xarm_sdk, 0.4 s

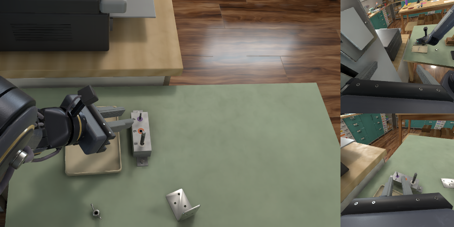R 401 -473 78, 49 -69 -54, -81 -59 1, 22. L 363 20 342, 48 -72 -51, -88 -38 -29, 110. Camera 5 -479 765, 51 -12 -85, 1 -99 14
right.set_servo_cartesian([400.5, -472.9, 78.3, 178.9, -57.5, -53.1])
right.set_gripper_position(173)
left.set_servo_cartesian([363.2, 20.0, 342.5, -150.4, -54.4, -91.2])
left.set_gripper_position(850)

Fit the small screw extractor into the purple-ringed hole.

right.set_servo_cartesian([378.6, -442.5, 131.8, 179.5, -46.8, -53.6])
right.set_gripper_position(398)
left.set_servo_cartesian([362.3, 20.7, 342.8, -150.2, -54.4, -91.3])
